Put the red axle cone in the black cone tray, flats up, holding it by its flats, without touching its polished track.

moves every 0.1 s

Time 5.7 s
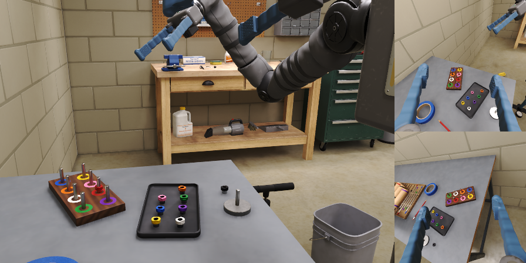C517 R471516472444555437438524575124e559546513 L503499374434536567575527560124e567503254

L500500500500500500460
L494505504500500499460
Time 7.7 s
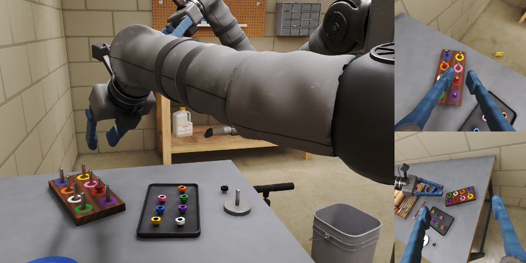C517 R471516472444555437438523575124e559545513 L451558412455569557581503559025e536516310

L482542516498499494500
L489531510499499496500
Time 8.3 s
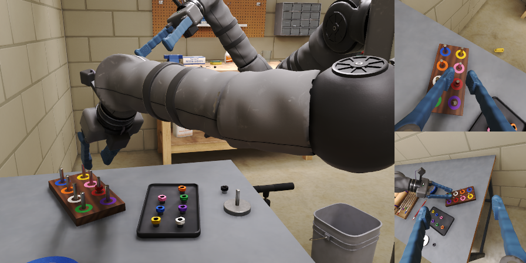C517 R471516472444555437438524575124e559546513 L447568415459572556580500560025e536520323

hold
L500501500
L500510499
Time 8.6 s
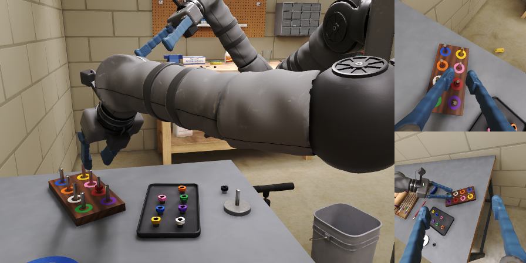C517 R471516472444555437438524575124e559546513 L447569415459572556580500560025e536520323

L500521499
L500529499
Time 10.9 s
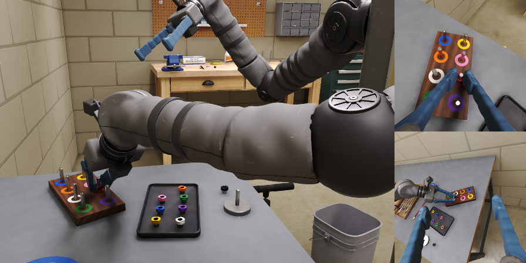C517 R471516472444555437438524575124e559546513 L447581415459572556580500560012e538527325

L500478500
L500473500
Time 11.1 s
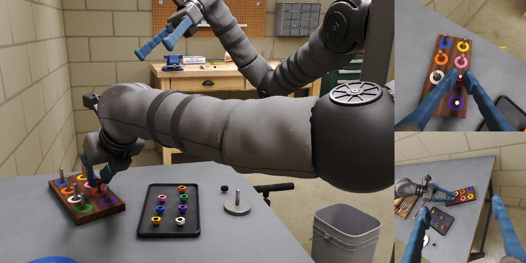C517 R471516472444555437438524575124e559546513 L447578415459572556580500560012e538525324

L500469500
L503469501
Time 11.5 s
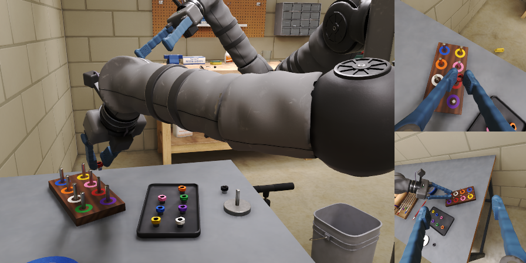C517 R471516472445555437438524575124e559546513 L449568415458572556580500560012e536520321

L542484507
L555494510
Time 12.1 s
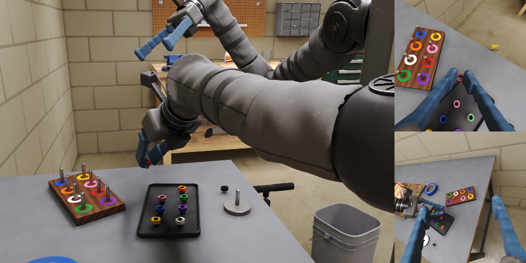C517 R471516472445555437438524575124e559546513 L475571420458572556580500560012e538521308

L527535505
L515531503
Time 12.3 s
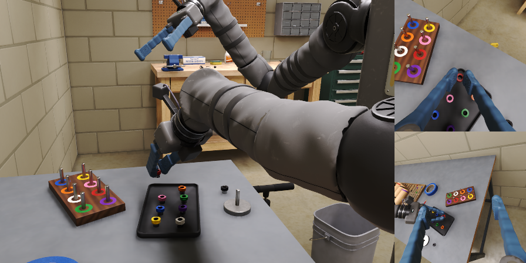C517 R471516472445555437438524575124e559546513 L479577420458572556580500560012e539525307

L508521502
L503511500
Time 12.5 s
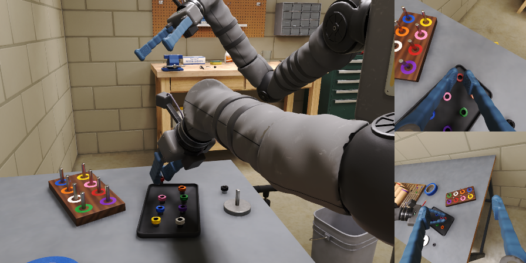C517 R471516472444555437438524575124e559546513 L480580421459572556580500560012e540528307

hold
hold
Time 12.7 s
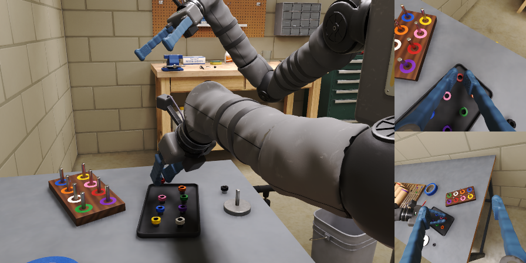C517 R471516472444555437438524575124e559546513 L480581420459572556580500560012e540529307

hold
L500505500
L500509500
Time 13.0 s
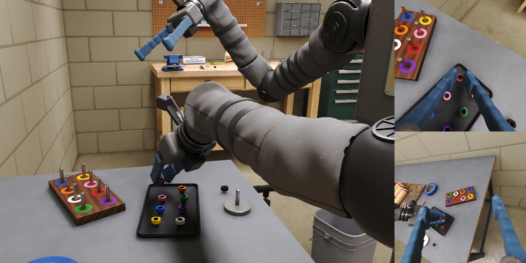C517 R471516472444555437438524575124e559546513 L480581420459572556580500560012e540529307

L500512500
L500511500
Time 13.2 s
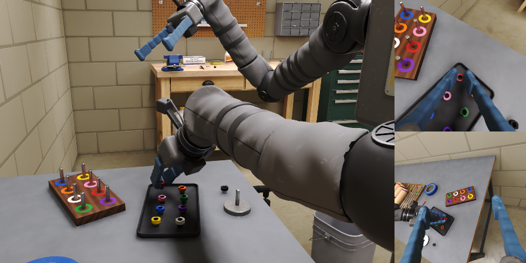C517 R471516472444555437438524575124e559546513 L480583420459572556580500560012e541530308

L500509500
L500507500
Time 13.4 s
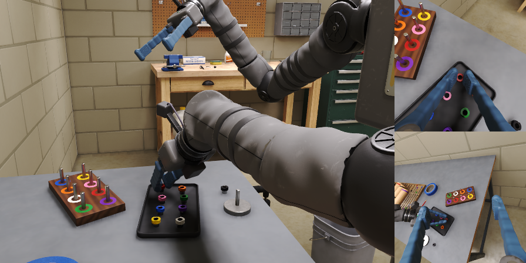C517 R471516472444555437438524575124e559546513 L480585420459572556580500560012e541531308

hold
hold
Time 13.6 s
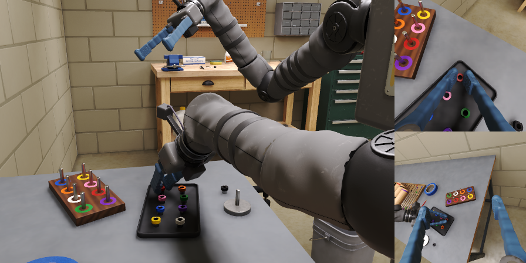C517 R471516472444555437438524575124e559546513 L480585420459572556580500560012e541532308

L500501500
hold
hold
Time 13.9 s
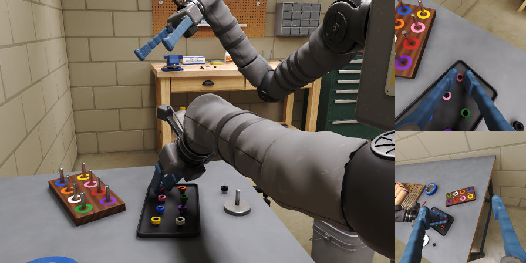C517 R471516472444555437438524575124e559546513 L480586420459572556580500560012e541532308

L500500500500500500528
hold
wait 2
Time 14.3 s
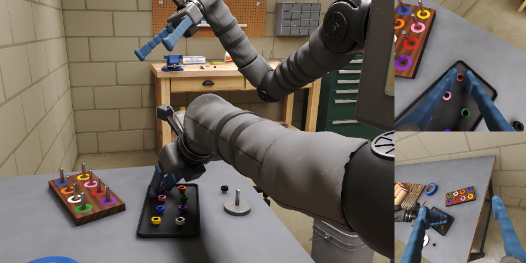C517 R471516472444555437438524575124e559546513 L480586420459572556580500560014e541532308

hold
hold
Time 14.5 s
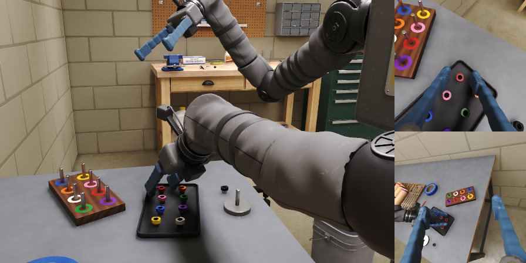C517 R471516472444555437438524575124e559546513 L480586420459572556580500560040e541532308

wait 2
L500496500
L500487500
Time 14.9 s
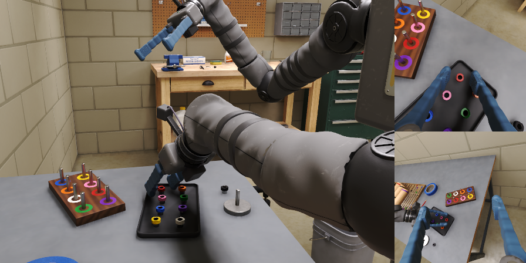C517 R471516472444555437438524575124e559546513 L480586420459572556580500560040e541532308

L502476497
L505465494
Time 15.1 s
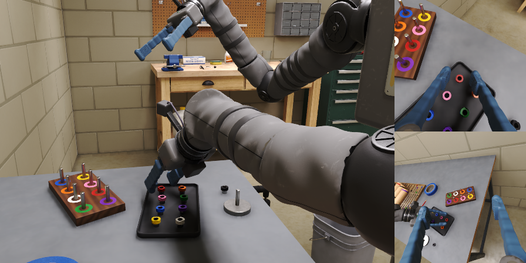C517 R471516472444555437438524575124e559546513 L480582420459572556580500560040e541530307

L509457489
L512453484
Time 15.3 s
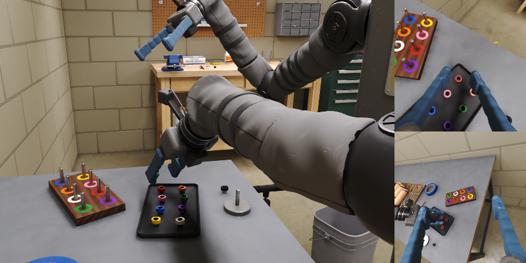C517 R471516472445555437438524575124e559546513 L482576419458572556580500560040e540526305

L515455481
L515460480
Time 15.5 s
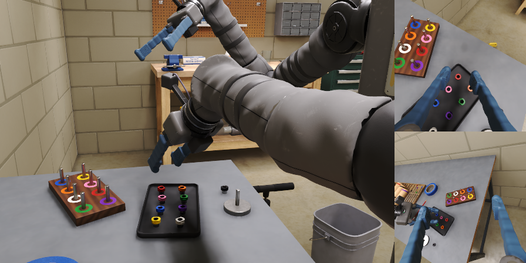C517 R471516472445555437438524575124e559546513 L484568416458572556580500560040e540522301

L513471483
hold
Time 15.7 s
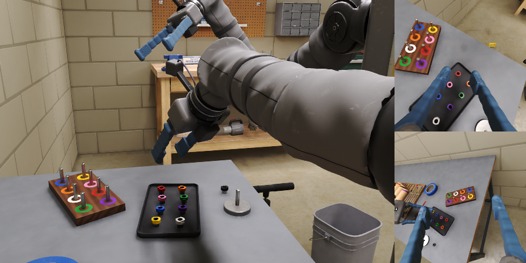C517 R471516472445555437438524575124e559546513 L486562413458572556580500560040e540518297

hold
L501498499
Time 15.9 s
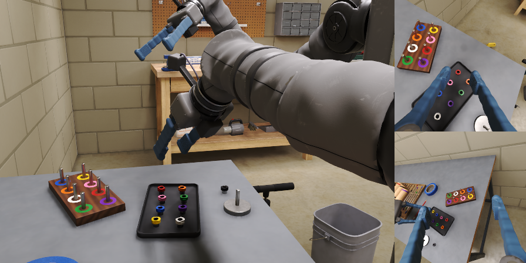C517 R471516472444555437438524575124e559546513 L487561412458572556580500560040e540517296

hold
hold
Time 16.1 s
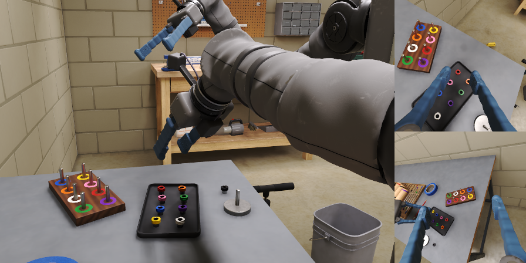C517 R471516472444555437438524575124e559546513 L487561412459572556580500560040e540517296

hold
hold
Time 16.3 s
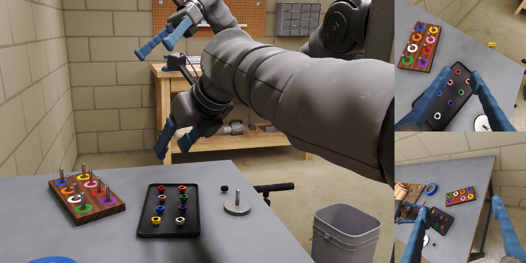C517 R471516472444555437438524575124e559546513 L487561412459572556580500560040e540517296

hold
hold
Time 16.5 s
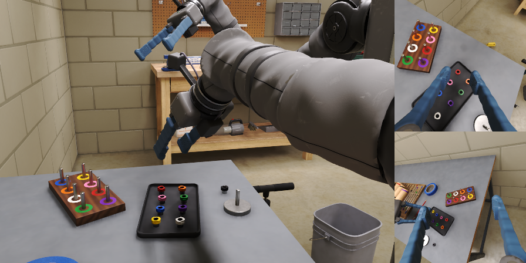C517 R471516472444555437438524575124e559546513 L487561412459572556580500560040e540517296

hold
hold
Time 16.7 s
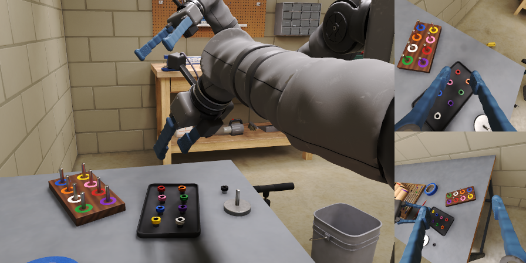C517 R471516472444555437438524575124e559546513 L487561412459572556580500560040e540517296

hold
hold
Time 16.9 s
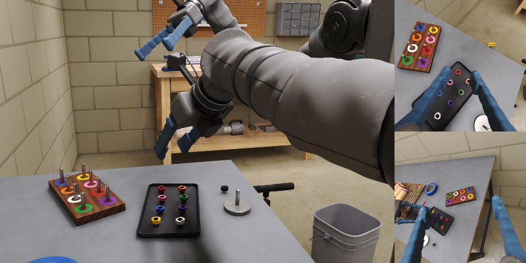C517 R471516472444555437438524575124e559546513 L487561412459572556580500560040e540517296

done
